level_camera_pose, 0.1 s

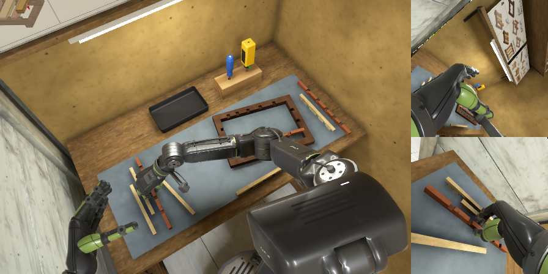R -252 1048 400, -10 99 12, -86 -2 -52, 10, tips 15 34 125, 24 59 126, 6 58 125, -10 40 66, -21 39 59. L -214 599 200, 75 -9 66, 65 -10 -75, 96, tips 15 12 123, 21 -106 124, 4 -106 125, -13 -107 122, -28 -104 102. Base. Camera 1078, -5 86 51, 100 6 0
R437762350490599512414498448010t500500500i500500500m500500500r500500500l500500500 L446650300575491566565490425096t500500500i500500500m500500500r500500500l500500500 B500500500

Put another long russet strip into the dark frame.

R437763350492599512414499448000t500505498i500498499m500499499 L446650300575492566565490425096
